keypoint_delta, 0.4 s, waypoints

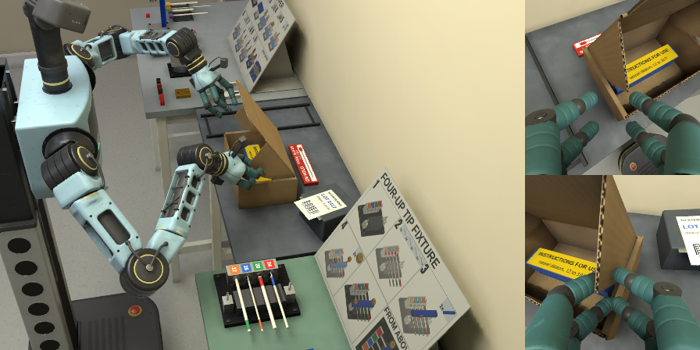R -4 1043 1311, 62 60 50, 56 11 -82, 0, tips 19 -7 131, 19 7 130, -19 5 130, -19 -5 130. L -87 1001 1567, 56 78 -28, -33 -9 -94, 32, tips 19 25 131, 19 -23 131, -19 -23 131, -19 23 132. Base. Camera 1157, 1 62 78, 100 -2 0

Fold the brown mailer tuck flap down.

R502501501498502499498502499t500513493i502483492m500483491r500517491 L570397527439531495488516515t500510500i500489500m500489499r500511500 B500500500
